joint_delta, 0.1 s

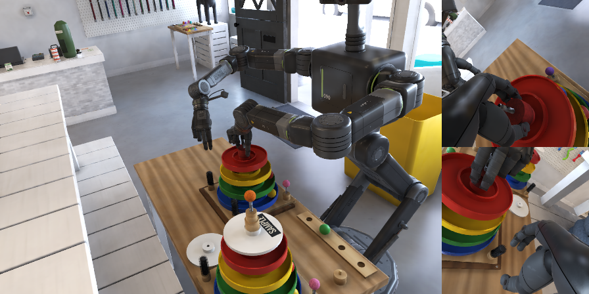R joints 91 64 -98 95 115 -52 -47, 479 -273 203, 0 0 -100, 40 92 0, 49, tips 15 15 124, 23 79 125, 6 79 125, -10 41 66, -21 39 60. L joints 88 14 -91 92 101 -53 -26, 399 -112 220, 0 -1 -100, 14 99 -1, 34, tips 18 -22 124, 24 -71 125, 4 -71 125, -10 -42 56, -22 -41 51. Torso joints 294. Base. Camera 890 879 845, -33 -81 -48, -90 42 -10

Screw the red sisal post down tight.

R499499500498501500498500t500500500i500500500m500500500r500500500l500500500 L500498501495504495494485t497481495i499510498m501510497r500499499l501501501 B500500500
